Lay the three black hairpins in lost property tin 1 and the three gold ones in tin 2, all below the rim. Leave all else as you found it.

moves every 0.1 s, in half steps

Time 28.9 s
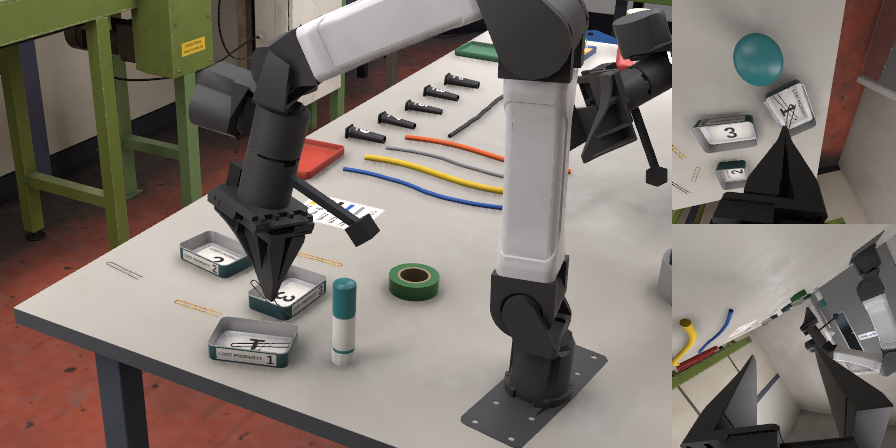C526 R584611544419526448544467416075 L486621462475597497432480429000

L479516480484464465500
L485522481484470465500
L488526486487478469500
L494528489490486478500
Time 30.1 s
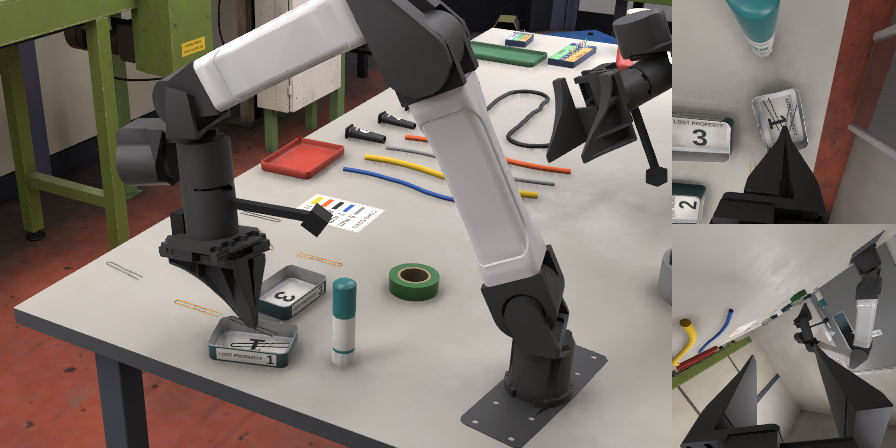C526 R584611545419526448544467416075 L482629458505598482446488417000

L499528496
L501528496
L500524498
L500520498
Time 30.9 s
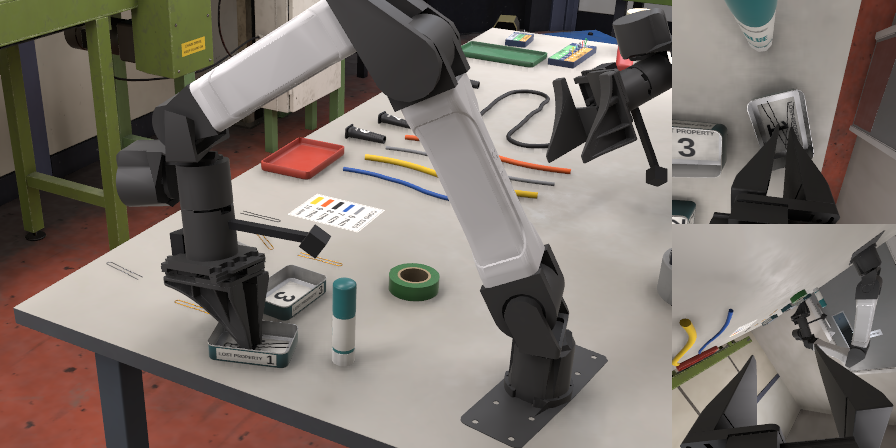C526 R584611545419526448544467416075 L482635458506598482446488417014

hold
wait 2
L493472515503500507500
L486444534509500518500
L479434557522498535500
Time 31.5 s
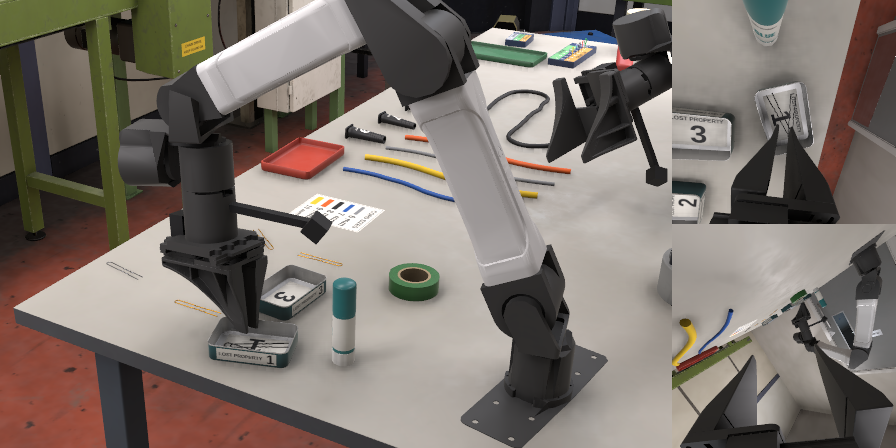C526 R584611544419526448544467416075 L480629462499599486447487416014

L480444576532498549503
L488460587537500554500
L497468595543500553500
L502470602547502545500
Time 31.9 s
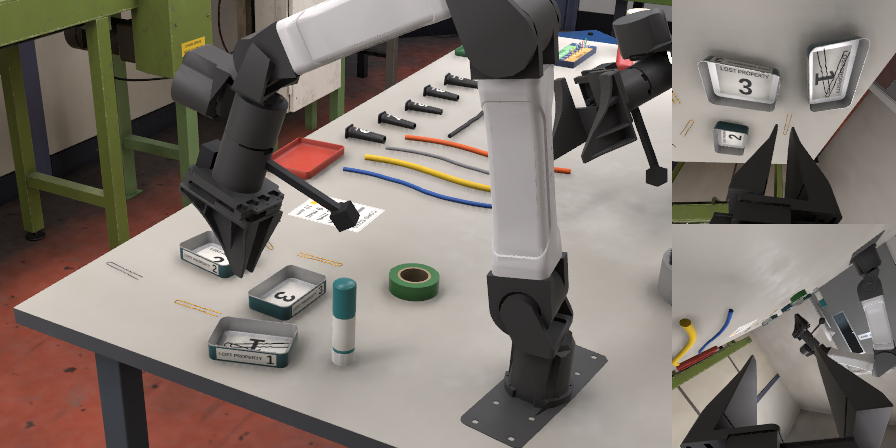C526 R584611545419526448544467416075 L478621478467594509451491414017

L502468610548502539500
L500470624540504526500
L498474632532504512500
L493482627519502497500
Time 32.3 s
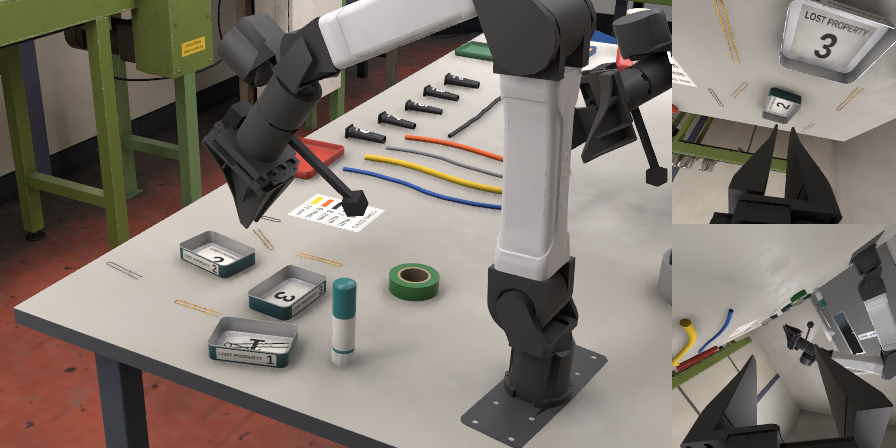C526 R584611545419526448544467416075 L478616501451580534449505414017

L489490616506500487500
L486500607497500481500
L490508598491498480500
L497516585488498479500
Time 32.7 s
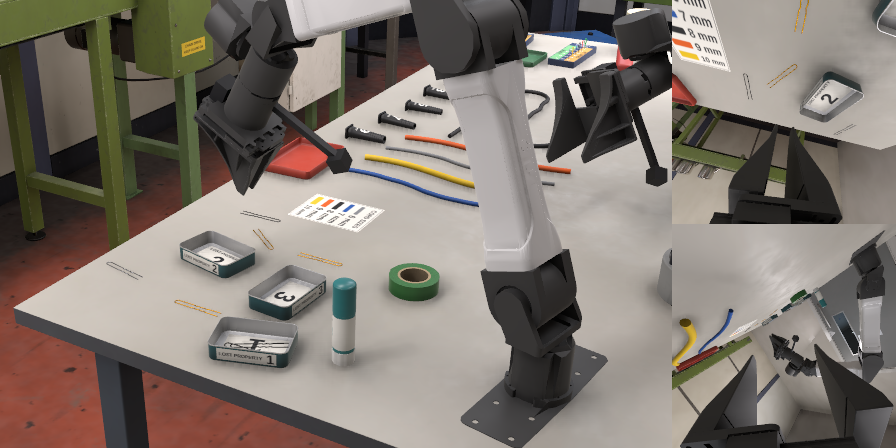C526 R584611545419526448543467416075 L475615525460585534451511413017

L502522576486498479500
L510530567483496481500
L516536558481496480500
L522546549481496482500
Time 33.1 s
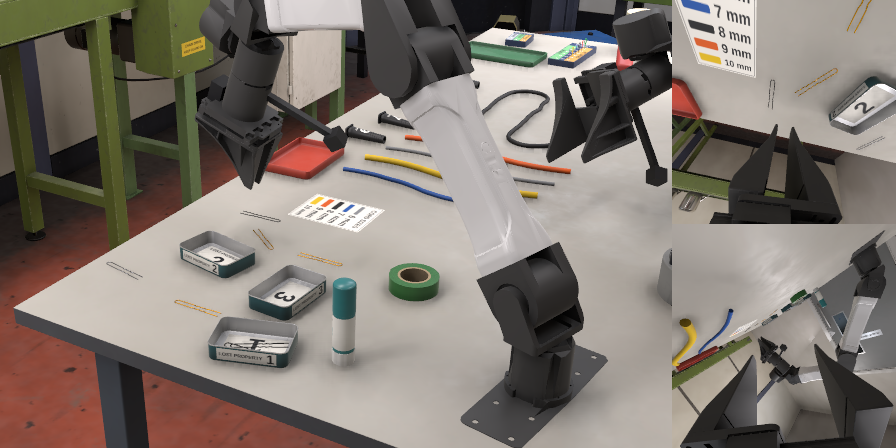C526 R584611545419526448544467416075 L476620539471593524454509411017

L522554537481496484500
L522554522482498487500
L516550513486498489500
L511536504489498492500
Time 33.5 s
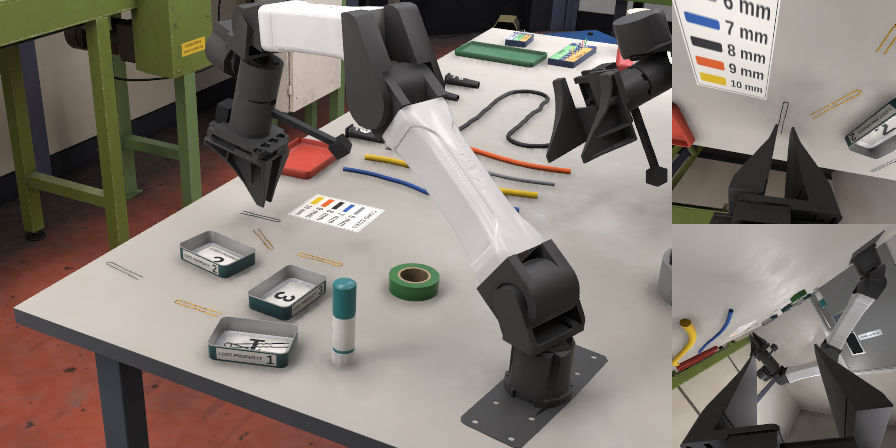C526 R584611545419526448543467416075 L479630543478597514456503410017

L506520503
L502510500
hold
hold
L504516501
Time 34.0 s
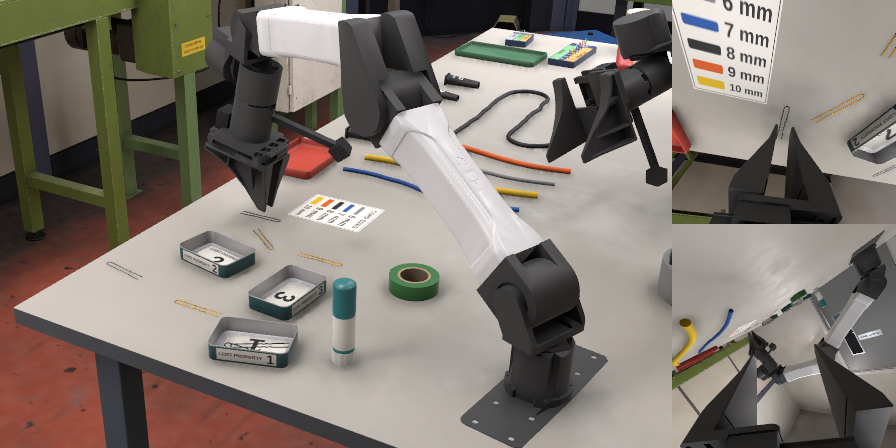C526 R584611545419526448544467416075 L480631543479597513456503410017

L502524500496500499500
L502526500494500497500
L502524500
L502522498496500497500
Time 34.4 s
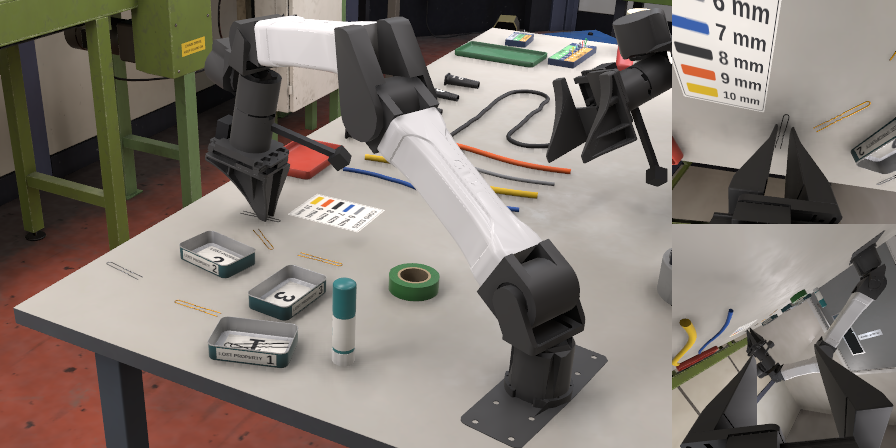C526 R584611545419526448544467416075 L480635543481597511456502410017

L503526494494500497500
L510536492491500494500
L512546490489500494483
L511546486
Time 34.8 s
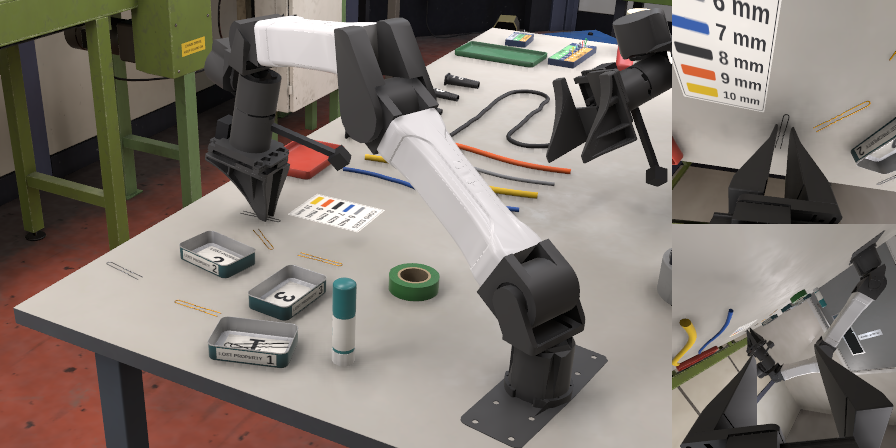C526 R584611545419526448544467416075 L480635544481597511457502410007

L511546486
hold
hold
hold
L505520493495498495517
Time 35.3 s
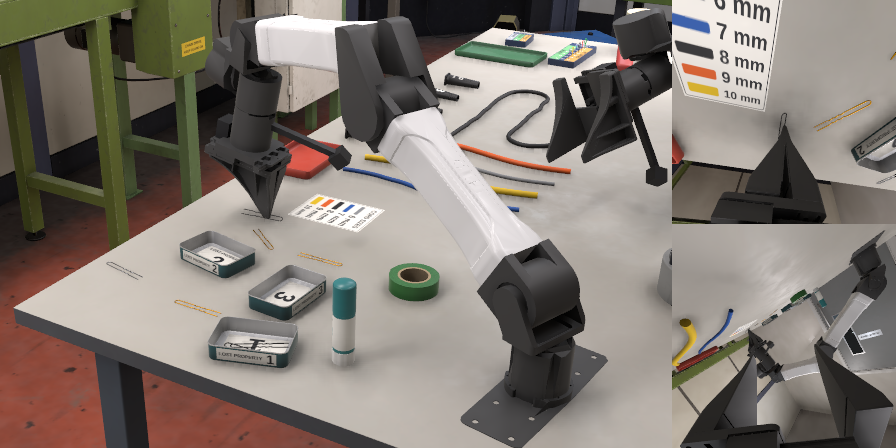C526 R584611545419526448544467416075 L480635543480597511457502410000

L498494498500498500500
L502486500502500500500
L504482501502500500500
L502478500
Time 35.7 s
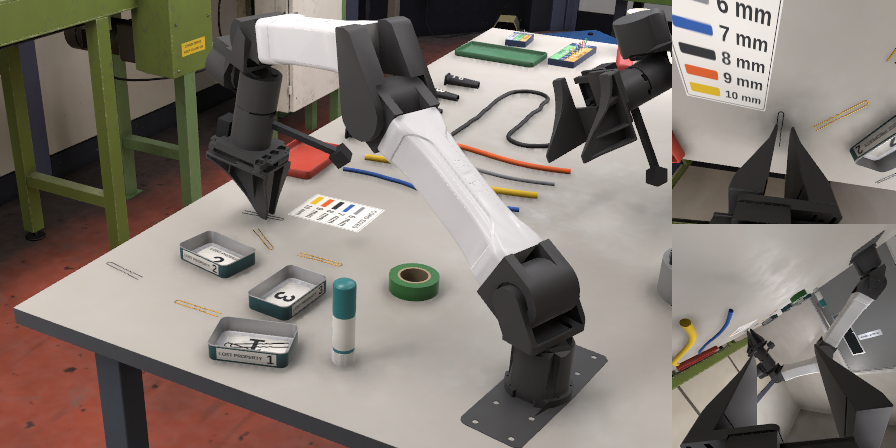C526 R584611545419526448544467416075 L480634543481597511457502410017

L496476499504500503500
hold
hold
hold
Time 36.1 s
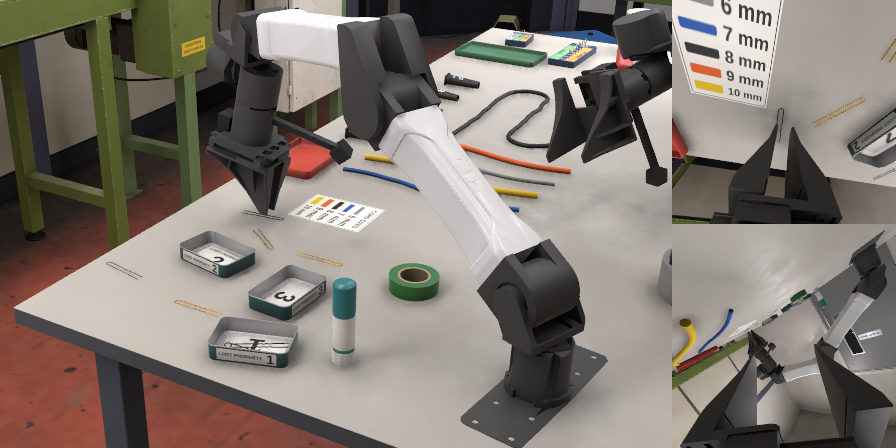C526 R584611545419526448544467416075 L480632543480597512457502410017

L501490506502494502500
L502492511502488502500
L500492510504488503500
L499500508502492500500
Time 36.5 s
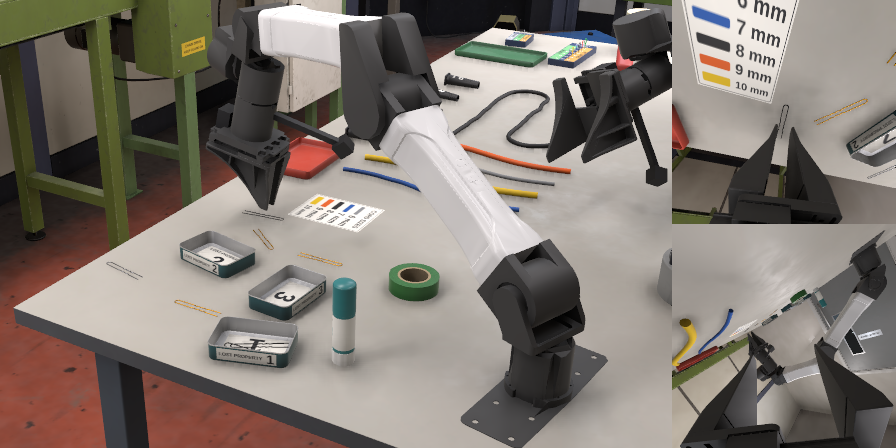C526 R584611545419526448544467416075 L480631544478597512463503407017

L501512504
L502522502496500499500
L503528496494500497500
L505534493493500495500
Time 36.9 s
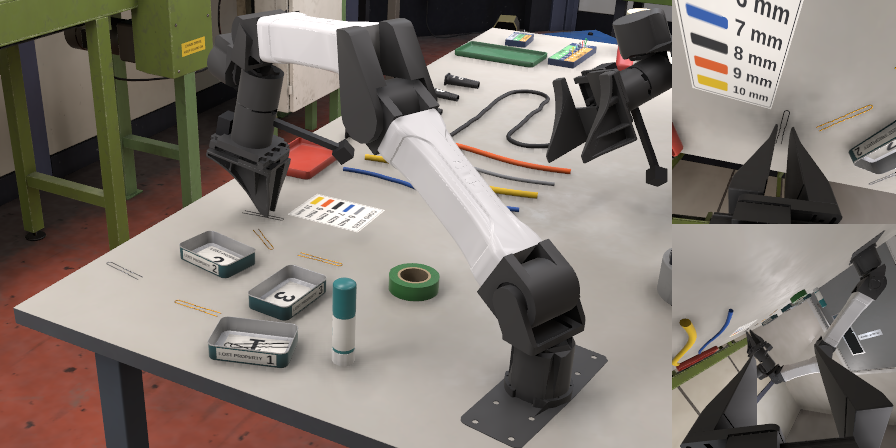C526 R584611545419526448544467416075 L480634544479597510464502407017

L509532494493500495500
L508530489492500497500
L508532489492500497483
hold
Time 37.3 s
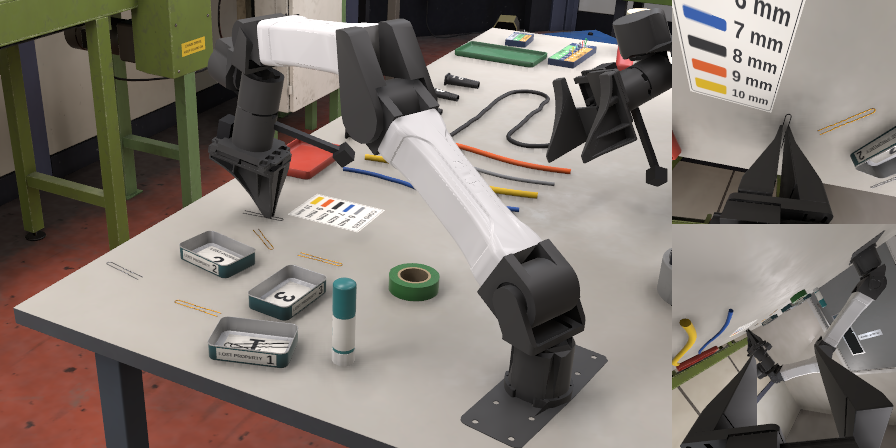C526 R584611545419526448544467416075 L481635545480597510463502407006

hold
L507536483489498494500
hold
hold
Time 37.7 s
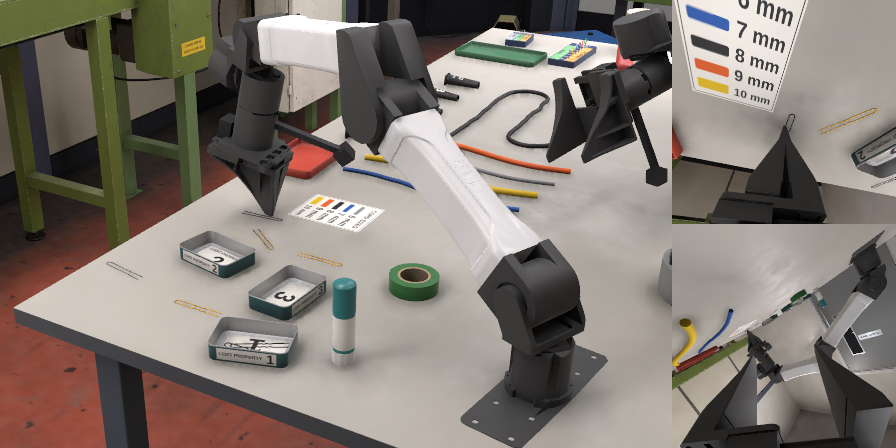C526 R584611545419526448544467416075 L481635545480597510464502407000

L505510493494500497517
L500488498500502502500
L498480500501500504500
L498478498502500502500
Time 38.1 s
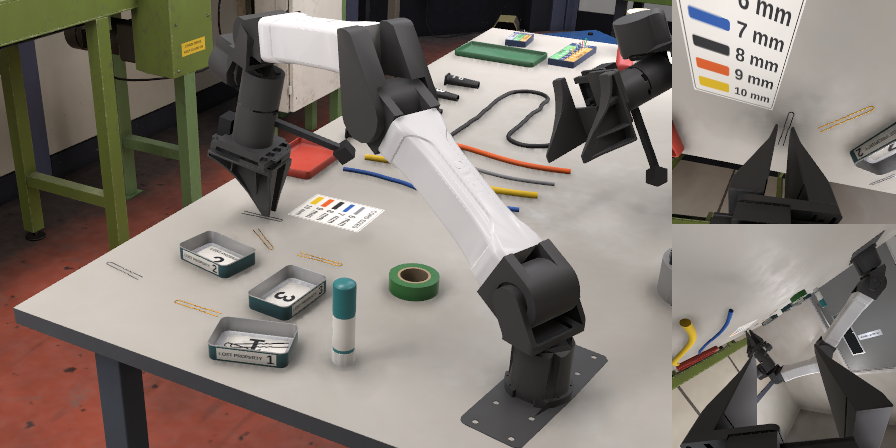C526 R584611545419526448544467416075 L481633545479597511463502407017

L498474500504500503500
L499474504
hold
hold
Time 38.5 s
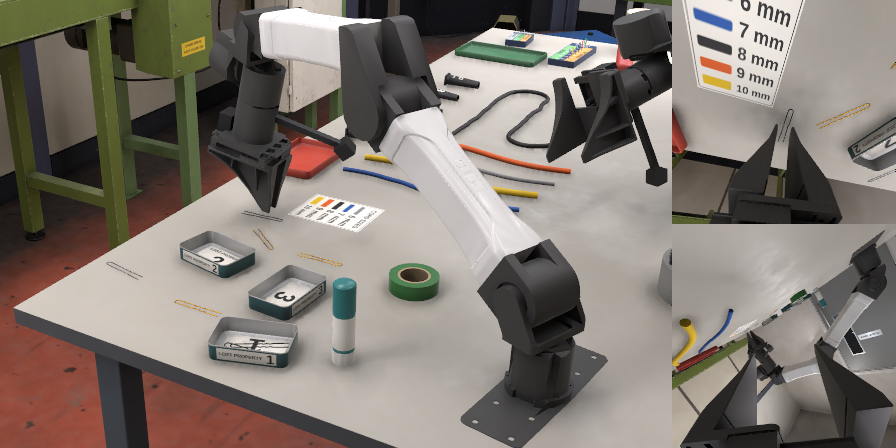C526 R584611545419526448544467416075 L481632545479597511463503407017

L496488499502504502500
L493496495500506502500
L496504497500506500500
L498514498498502498500
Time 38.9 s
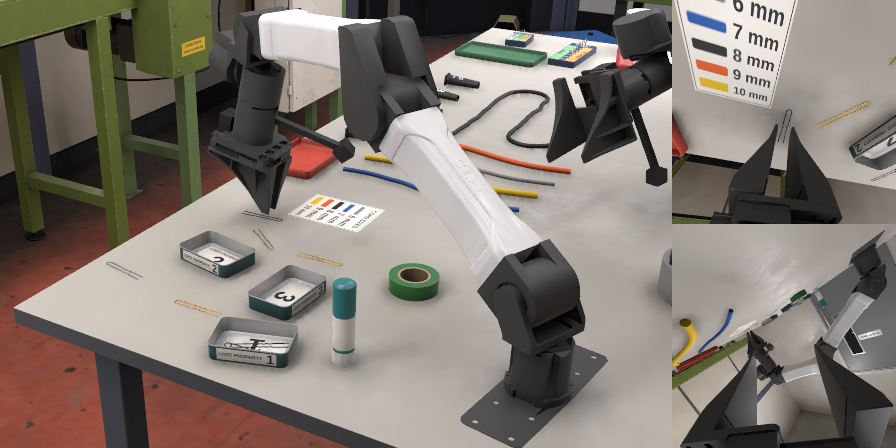C526 R584611545419526448543467416075 L480633544479597511460502408017

L499524494496500497500
L502534490493500495500
L506540487491500492500
L509542483489500492500
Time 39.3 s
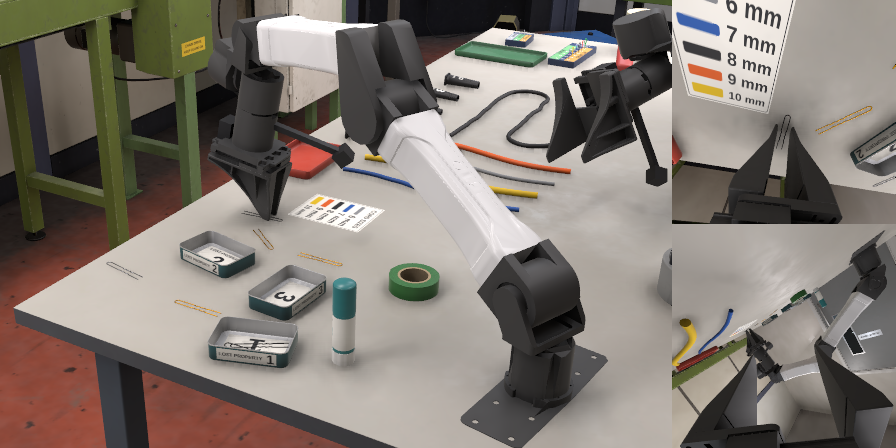C526 R584611545419526448543467416075 L480635544481598509460501408017

L509544483489500494483
L507544483
L507546475
L509548473485500491500
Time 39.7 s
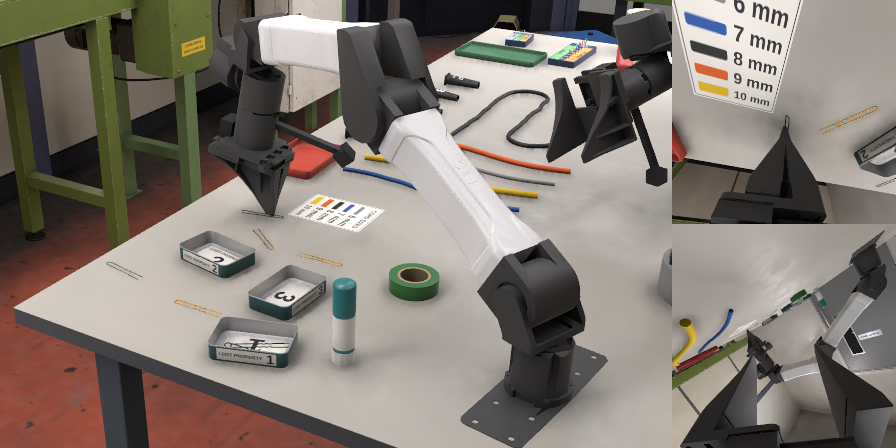C526 R584611545419526448544467416075 L481635545480597511460502408000

hold
hold
L504514487492500497517
L502484498500500502500
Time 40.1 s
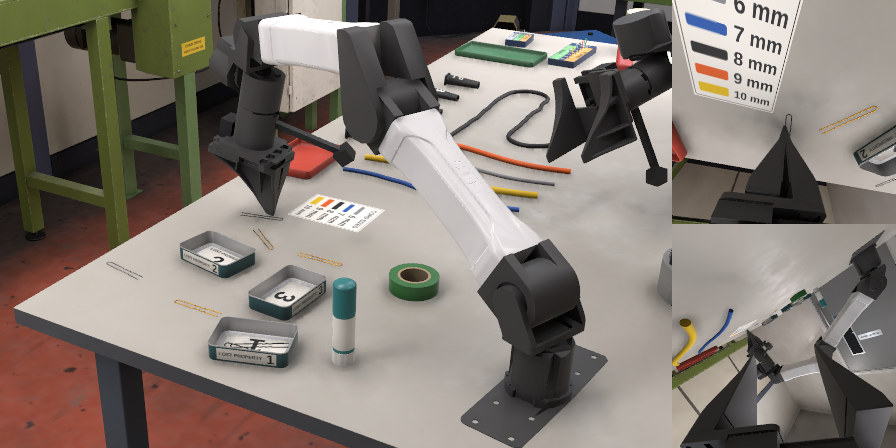C526 R584611545419526448544467416075 L481634545480597511460503408008

L498474498501500504500
L498470498
L498468500503498505500
L495468503
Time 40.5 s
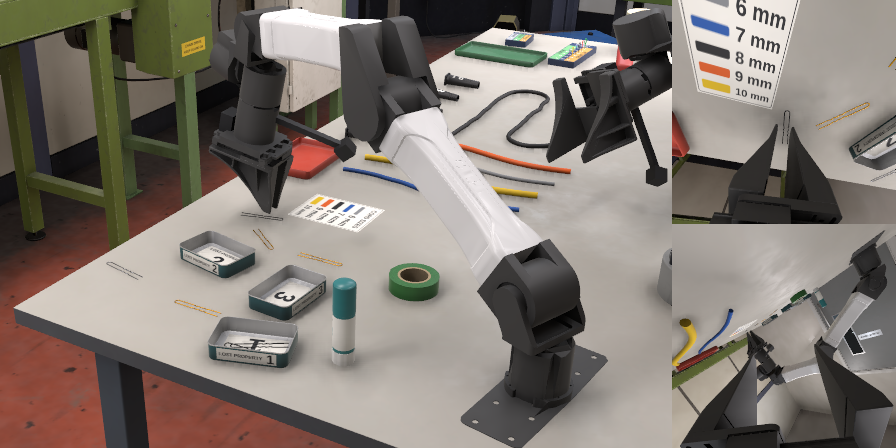C526 R584611545419526448544467416075 L481631545479597511461502408017

L496480501506500503500
hold
hold
hold
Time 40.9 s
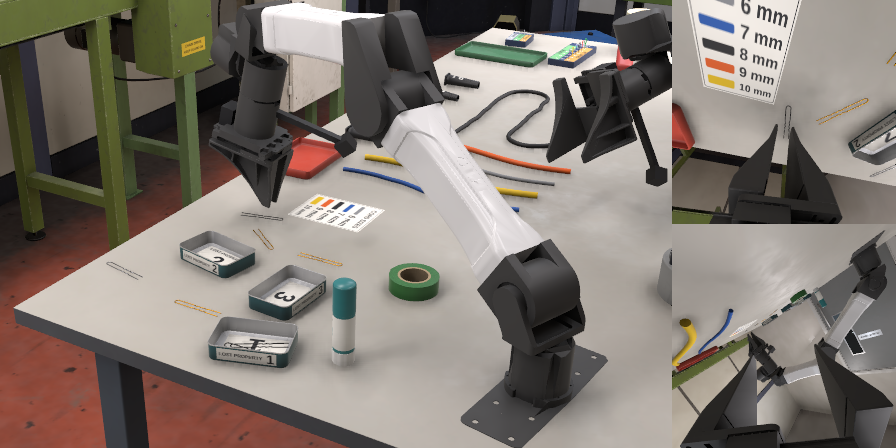C526 R584611545419526448544467416075 L481630545478597513460503408017

L496500497500486500500
L495504493500474500500
L497512493498476498500
L498520491496484497500
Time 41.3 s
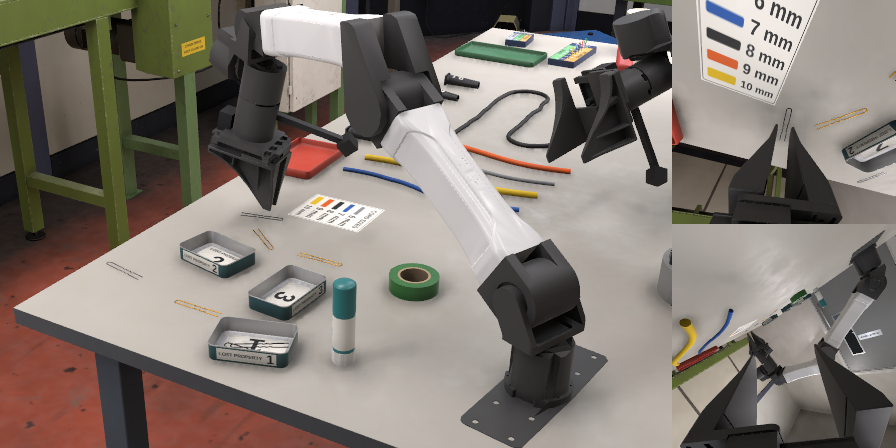C526 R584611545419526448543467416075 L480632544478597510473503404017

L497520495496492497500
L496520497
L499528496494498497500
L502536490493498495500
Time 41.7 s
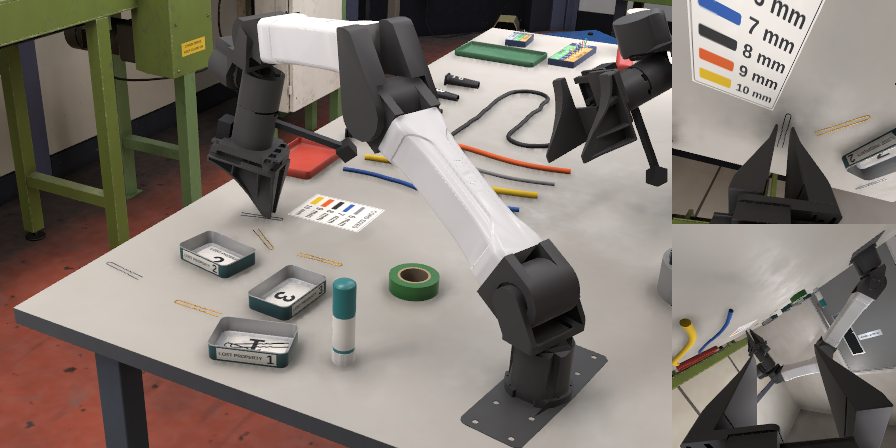C526 R584611545419526448543467416075 L480635544479598507475502403017

L505540485491498494500
L507546483487498492500
L508548479487498492483
L510548481
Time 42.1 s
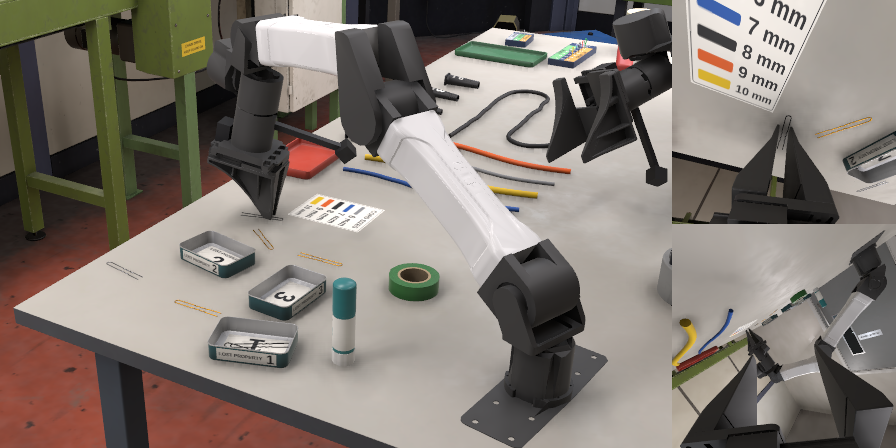C526 R584611545419526448544467416075 L480635544480598508475503403004

hold
hold
hold
hold
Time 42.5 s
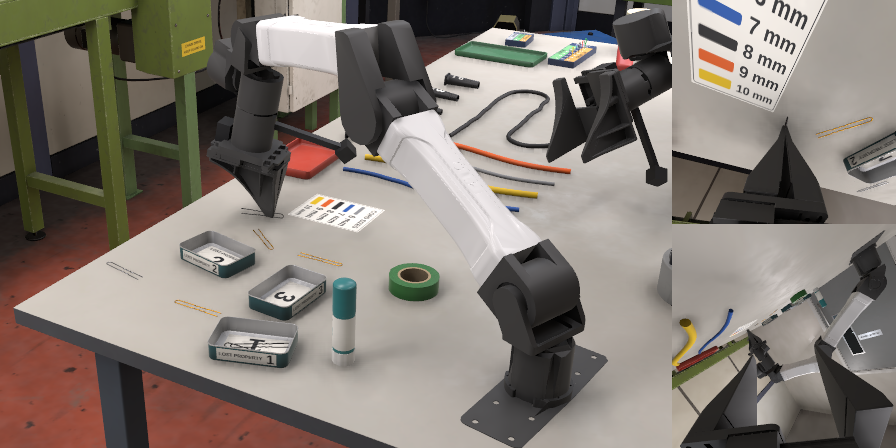C526 R584611545419526448544467416075 L480635544480598508475502403000

L499500486498498500500
L489458492511498506500
L482434485518498511500
L473422479524496515500
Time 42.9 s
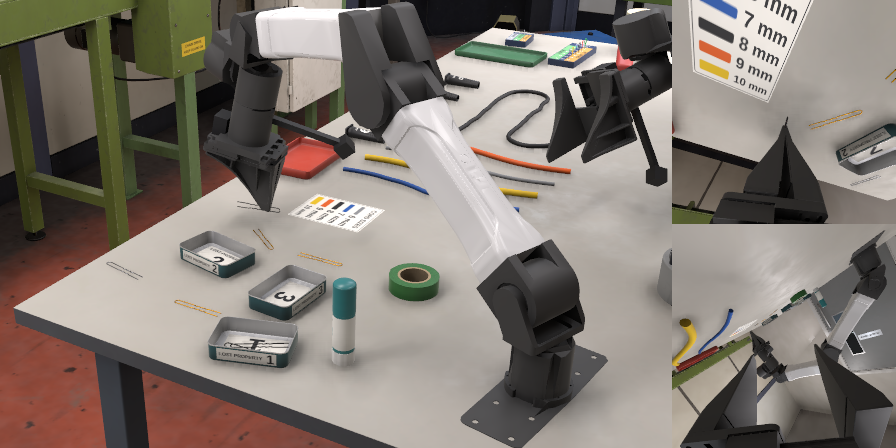C526 R584611545419526448543467416075 L479630541477596513476508403000

L471424472527496517500
L476438465527496517500
L488458453524494515500
L496474444520494512500
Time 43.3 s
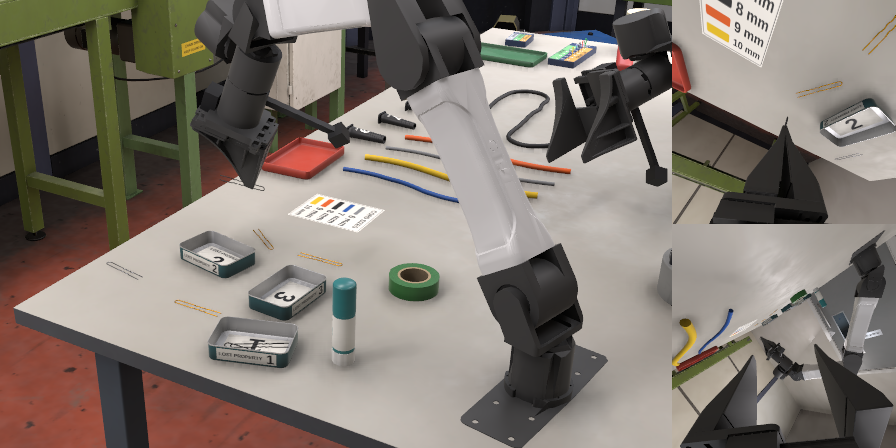C526 R584611545419526448544467416075 L474618534466590528478522405000

L504488434518494511500
L508492424518494513500
L514494415516494513500
L516496411516492515500
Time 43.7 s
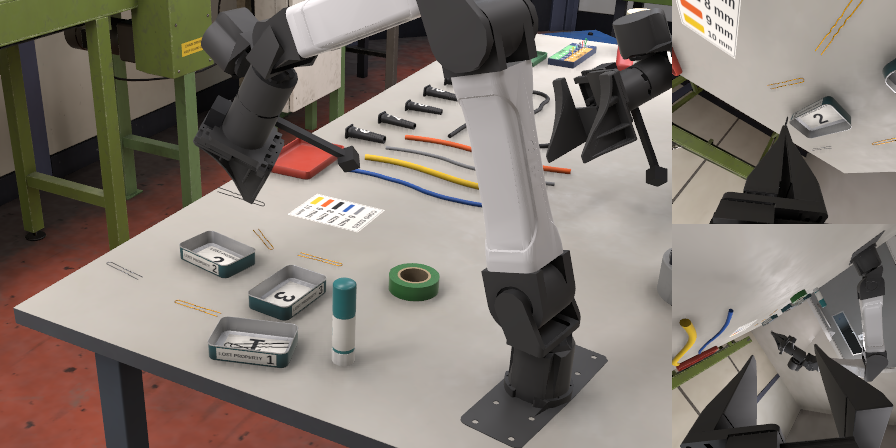C526 R584611545419526448543467416075 L476617518456583536481530407000

L520502402514490513500
L524508393508488510500
L520514382501484504500
L517516373494480497500
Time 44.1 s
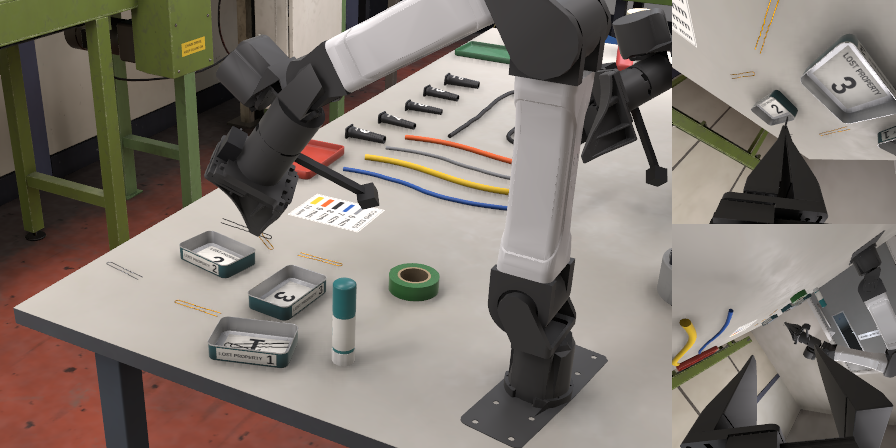C526 R584611545419526448543467416075 L479618499449578535487534407000

L510516370488474486500
L508514369484472477500
L514518370482470466500
L518518377481472458500
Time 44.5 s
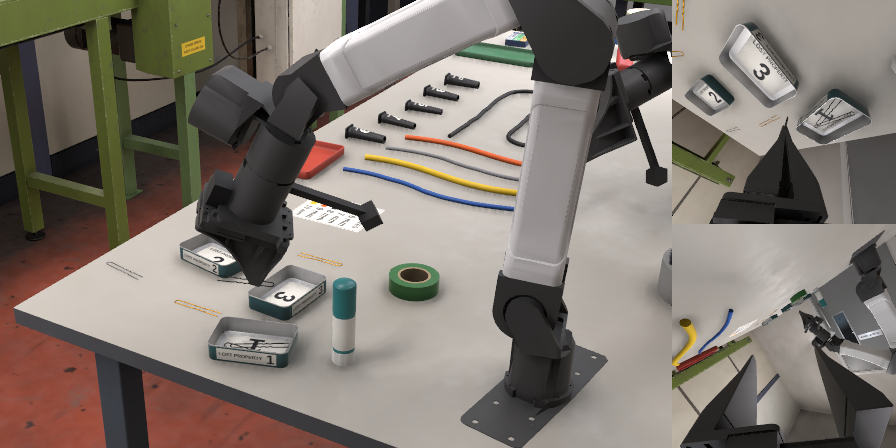C526 R584611545419526448544467416075 L481623469459590514513522403000

L517522408485478461500
L514524437489486470500
L510520465493492480500
L504512487
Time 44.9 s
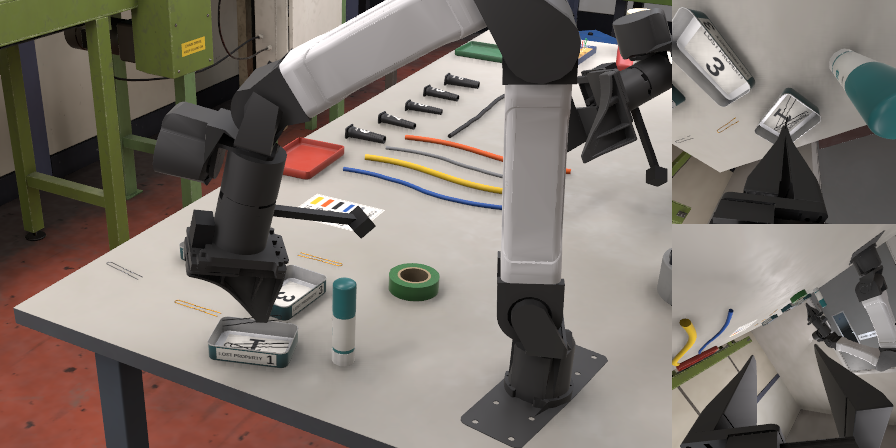C526 R584611545419526448544467416075 L484627458475597506525512404000

hold
L498502498
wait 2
L499512496
L497522495498498500500
L499528496
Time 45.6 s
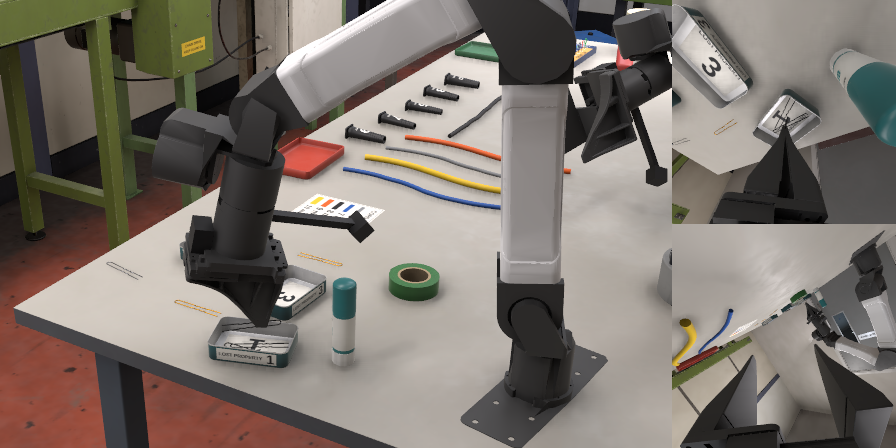C526 R584611545419526448544467416075 L484629458475597505525512404000

L501528496500498498500
L501524496
L500520498
L500514500
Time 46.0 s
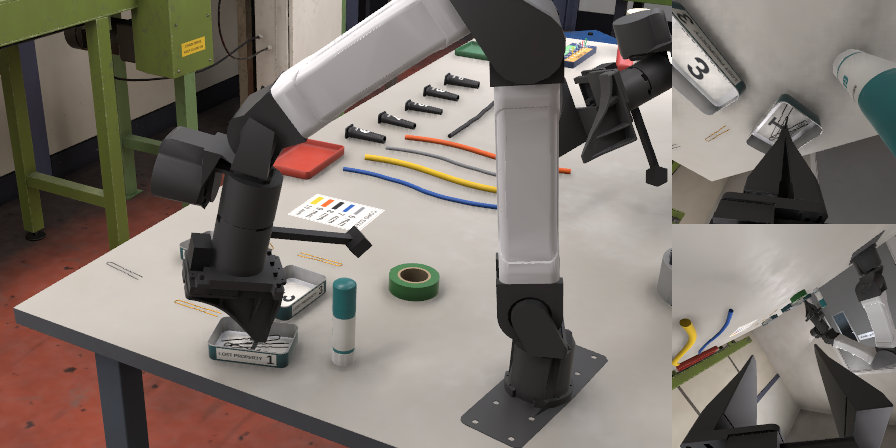C526 R584611545419526448543467416075 L483633458476597505526512404000

L500510498500500500514
hold
hold
hold
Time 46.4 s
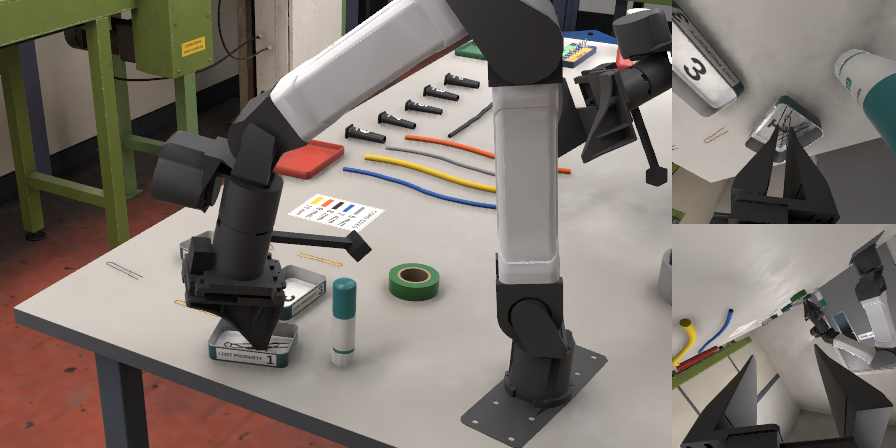C526 R584611545419526448544467416075 L483634458475597505526512404014

hold
hold
L495478507501508508500
L485452518500518520500
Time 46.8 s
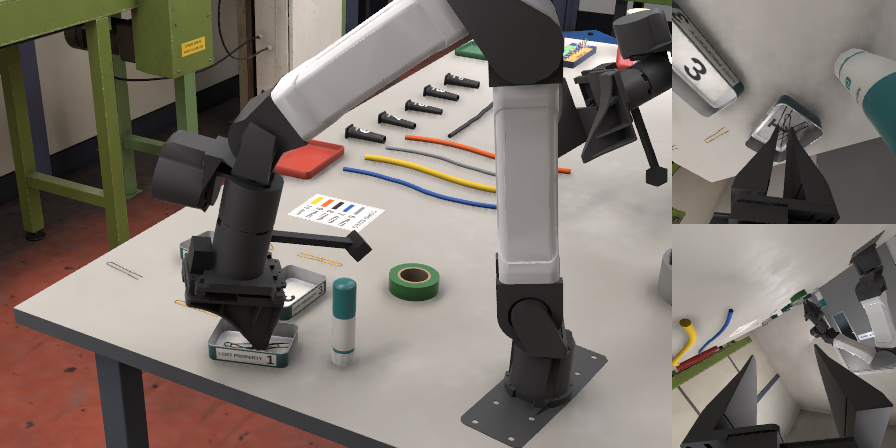C526 R584611545419526448543467416075 L483633458474596506524512404014

L461446536498534534500
L439454554495548540503
L434474559490552523500
L439486556484548501500
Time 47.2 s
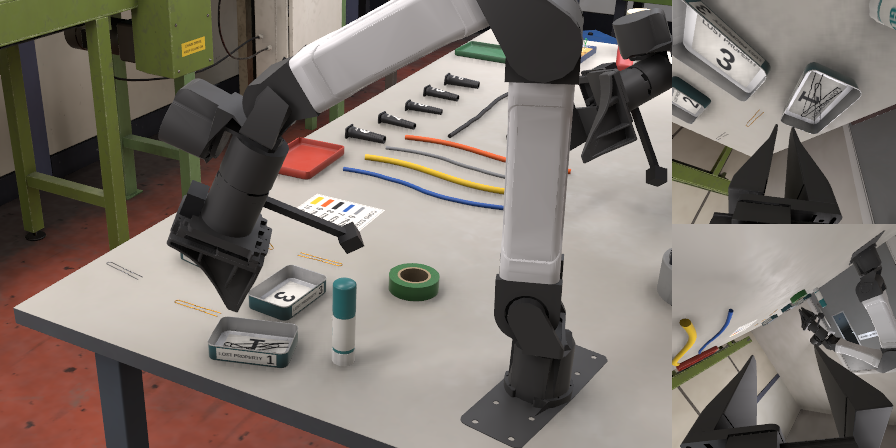C526 R584611545419526448544467416075 L474624467458590512493511401017

L447500547481540484500
L461506538482532476500
L472510531483528472500
L476510530483526472500
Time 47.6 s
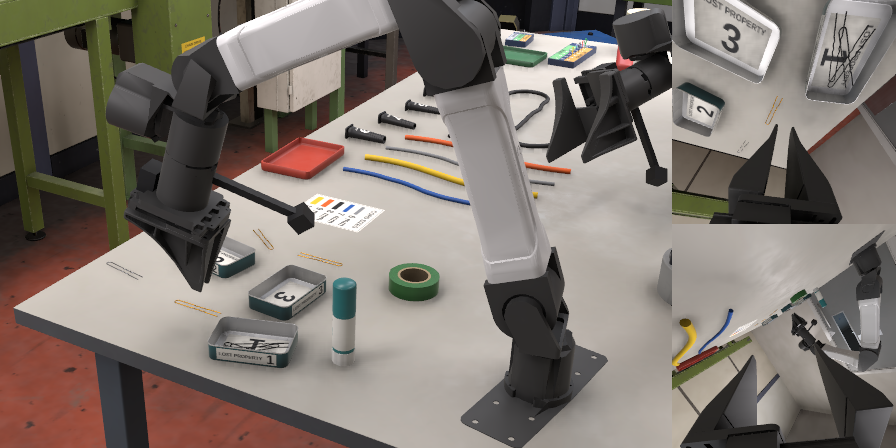C526 R584611545419526448543467416075 L465625475473596510471502404017

L481516527483526472500
L485522524485522473500
L493526517488518477500
L498526510491512482500
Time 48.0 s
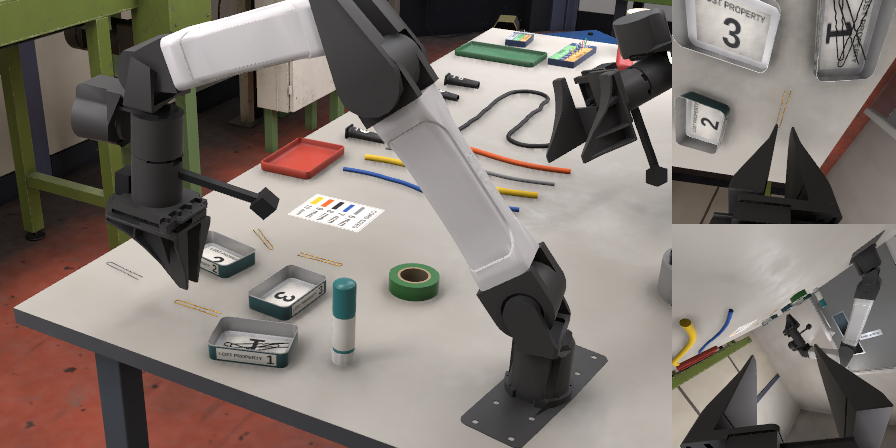C526 R584611545419526448543467416075 L461628480491600503457499410017

L501520504494508489500
L500514502
hold
L500504500
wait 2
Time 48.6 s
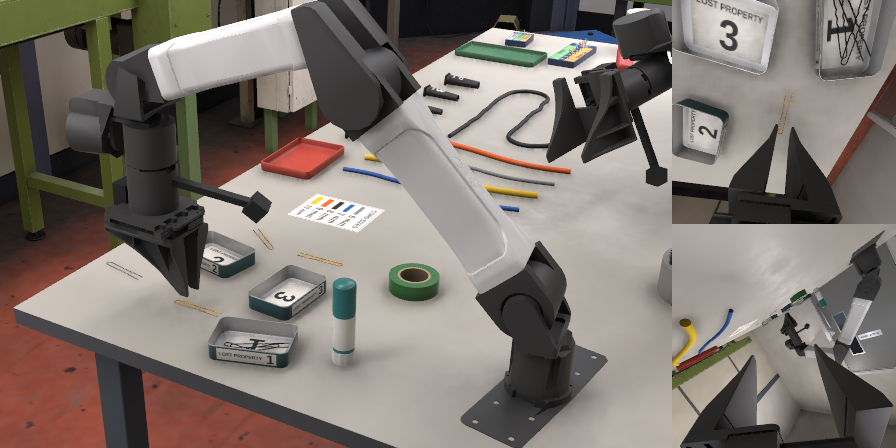C526 R584611545419526448544467416075 L461631481495600502454499411017

L500514502496502497500
L497524504
L499526504497502495500
L502522500
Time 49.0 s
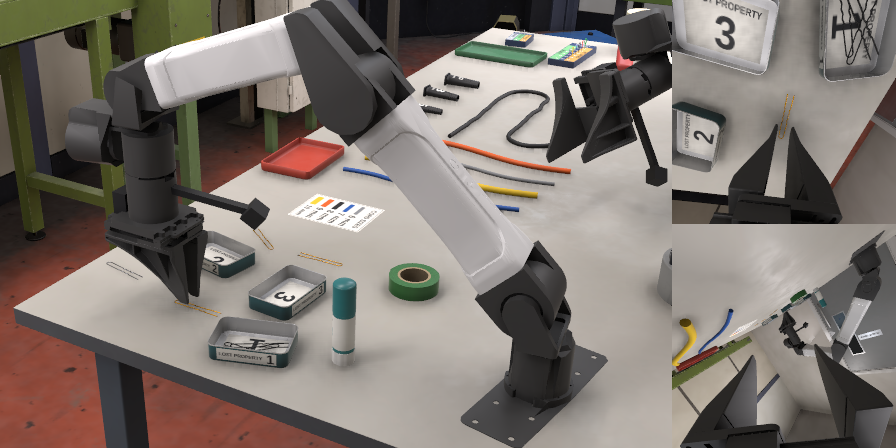C526 R584611545419526448544467416075 L461634482498600500454499411017

L500520498498500498500
L502522498499500496500
L506526501497502495500
L508530501497502493500
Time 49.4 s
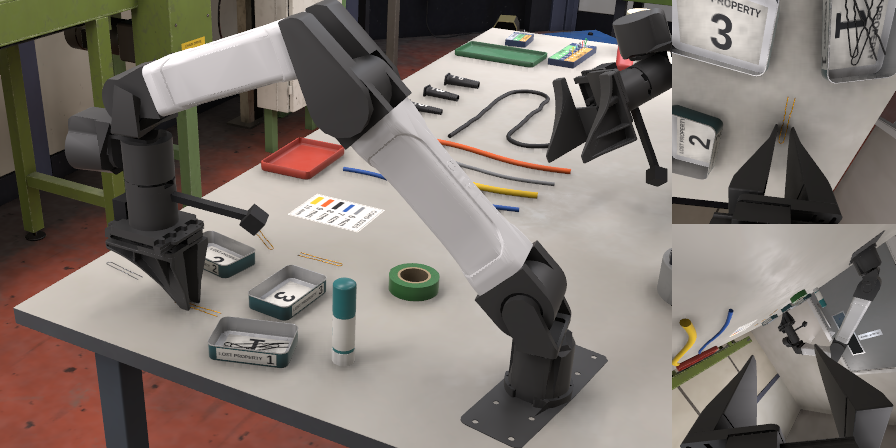C526 R584611545419526448544467416075 L461636482498600500454499411017

L507532497497500493483
hold
hold
hold
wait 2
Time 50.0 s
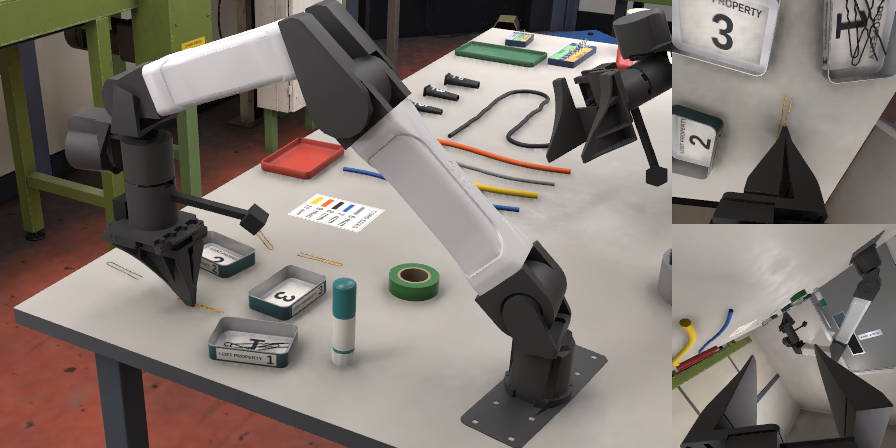C526 R584611545419526448544467416075 L461636482498600500454499411000

L502490509501504506500
L498454524503508519500
L498436553508516534500
L495438580510522547500
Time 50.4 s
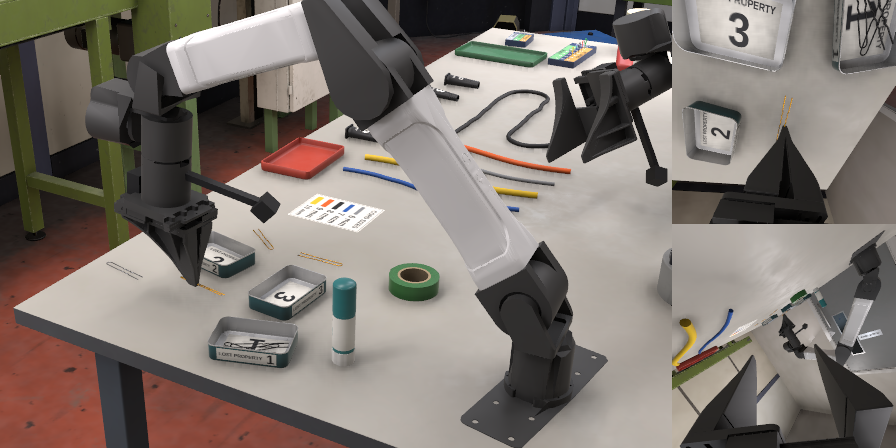C526 R584611545419526448544467416075 L462631486489599502450496414000

L493454594505526540500
L491472594497524526500
L493488572488518508500
L496494554480514496500
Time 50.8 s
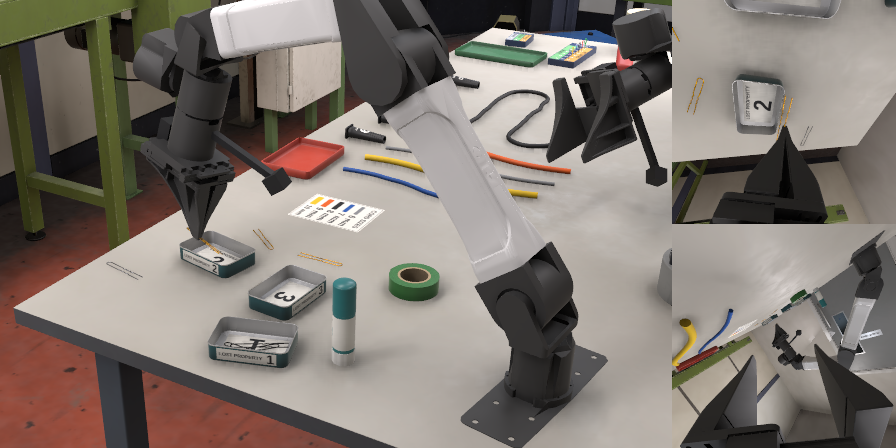C526 R584611545419526448543467416075 L460624505471596504438484423000

L505504538476512489500
L511510526474512487500
L516516515478510488500
L515520507483506491500
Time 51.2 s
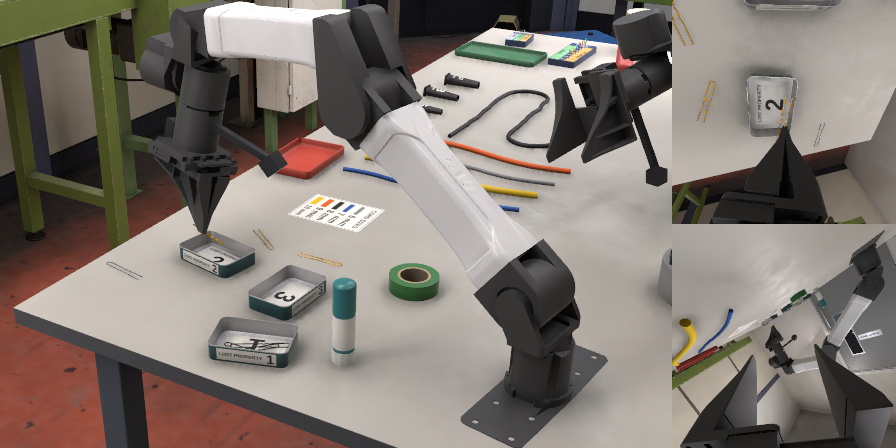C526 R584611545419526448544467416075 L462626510478597491432478430000

L512516502489504494500
L506510501
L502506500496502497500
hold
